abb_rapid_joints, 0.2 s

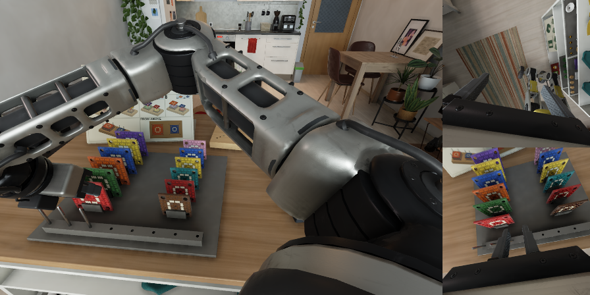R joints 107 20 -111 97 -101 98 -47, 491 -148 140, 30 -49 -82, -85 -52 0, 26. L joints 114 83 -83 127 -68 112 -131, 290 330 241, 0 0 -100, 0 -100 0, 110. Torso joints 406. Base. Head -53 34. Camera 93 -71 447, 49 -66 -56, -80 -60 0
T_ROB_R: MoveAbsJ [106.8,19.6,-110.6,96.8,-101.4,98.0,-47.3], vmax, fine, tool0;
T_ROB_R: g_MoveTo 25.9;
T_ROB_L: MoveAbsJ [113.8,82.9,-83.2,126.9,-68.3,112.1,-131.5], vmax, fine, tool0;
T_ROB_L: g_MoveTo 110.0;
Set_torso [405.7];
Set_base [0.0,0.0,0.0];
Set_head [-53.4,34.1];

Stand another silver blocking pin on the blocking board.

T_ROB_R: MoveAbsJ [104.5,14.1,-110.3,91.2,-101.7,97.4,-46.9], vmax, fine, tool0;
T_ROB_L: MoveAbsJ [113.9,82.8,-83.1,126.9,-68.2,112.1,-131.3], vmax, fine, tool0;
Set_head [-53.3,34.1];
